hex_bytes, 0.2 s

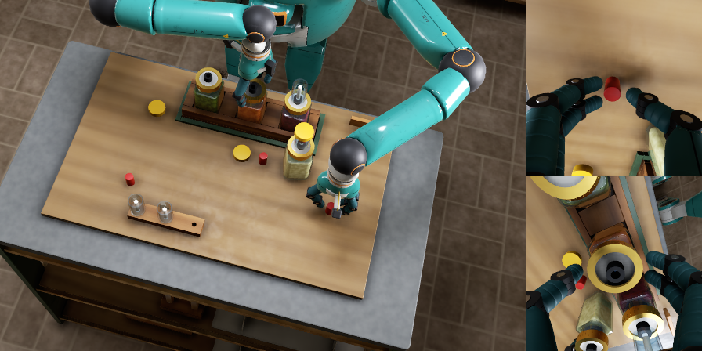R 52 1329 867, 0 100 2, 56 -1 83, 68, tips 0 -43 146, 12 42 146, -12 42 147. L 233 1427 628, 0 100 0, -99 0 17, 25, tips 0 22 145, 12 -20 147, -12 -20 146. Base. Camera 1479, 5 90 44, 100 -6 0

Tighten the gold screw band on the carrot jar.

80080080080F8022B475C800800800800800800800800800800800800800800800CDB800800800800800800800800800800800800
